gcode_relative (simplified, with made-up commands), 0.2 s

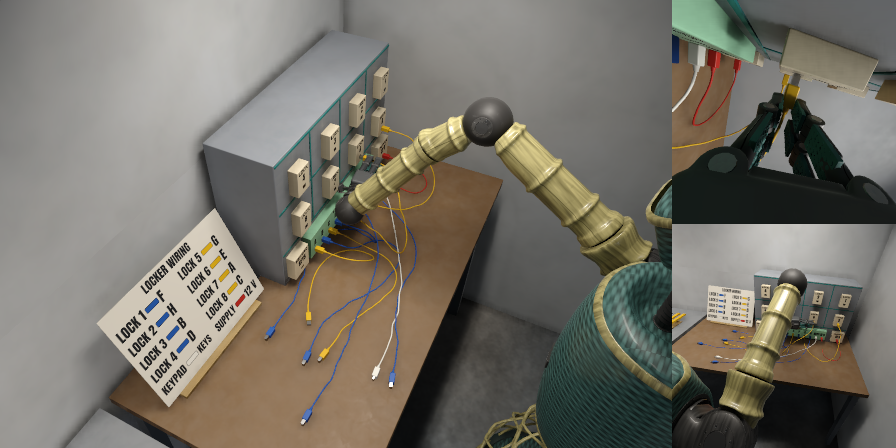R 876 -407 191, 18 -98 0, -1 0 100, 14. Base. Camera 295 818 1265, 36 -61 -71, -86 -51 0

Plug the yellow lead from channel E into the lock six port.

G91 G1 X3.8 Y0.2 Z0.6 A0.0 B0.0 C0.0 S0.0
